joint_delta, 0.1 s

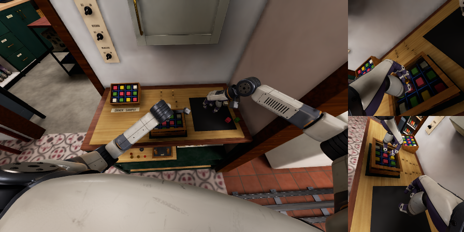R joints 68 41 -78 92 89 -54 -26, 565 -101 133, 0 0 -100, 35 94 0, 18, tips 15 24 125, 15 70 126, 6 43 74, -10 40 66, -22 39 59. L joints 20 21 -39 120 -1 -100 54, 487 125 90, 0 0 -100, -97 -25 0, 7, tips 15 -35 124, 24 -59 125, 6 -56 125, -10 -43 56, -22 -42 51. Torso joints 781. Base. Camera 121 14 642, 57 11 -81, 20 -98 0

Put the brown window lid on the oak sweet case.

R500500500500500500500499t500500500i500499500m500500499r500500500l500500500 L498502499501499505499493t500490497i499506498m500505498r500500500l500500500 B500500500
